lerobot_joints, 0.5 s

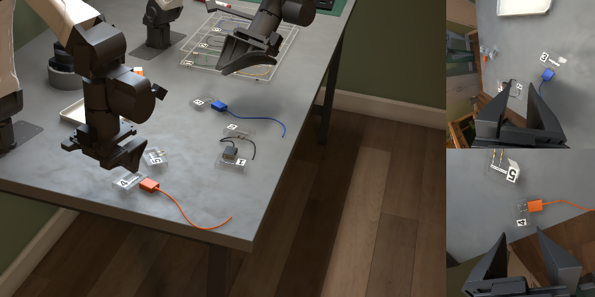R joints -7 7 110 63 89 88, 358 -289 65, -1 1 -100, 100 -9 -1, 60. L joints 19 27 83 63 50 17, 375 68 113, -12 -64 -76, 2 76 -65, 34. Camera 948 -1091 746, -36 75 -55, 88 47 5
{"right_j1.pos": -6.9, "right_j2.pos": 7.0, "right_j3.pos": 110.1, "right_j4.pos": 63.4, "right_j5.pos": 89.2, "right_j6.pos": 88.4, "right_grip.pos": 80, "left_j1.pos": 18.5, "left_j2.pos": 27.2, "left_j3.pos": 83.0, "left_j4.pos": 63.2, "left_j5.pos": 49.6, "left_j6.pos": 17.0, "left_grip.pos": 45}

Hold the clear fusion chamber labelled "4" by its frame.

{"right_j1.pos": -7.1, "right_j2.pos": 8.8, "right_j3.pos": 114.2, "right_j4.pos": 57.3, "right_j5.pos": 89.2, "right_j6.pos": 88.4, "right_grip.pos": 80, "left_j1.pos": 18.5, "left_j2.pos": 27.3, "left_j3.pos": 83.0, "left_j4.pos": 63.1, "left_j5.pos": 49.6, "left_j6.pos": 17.0, "left_grip.pos": 45}
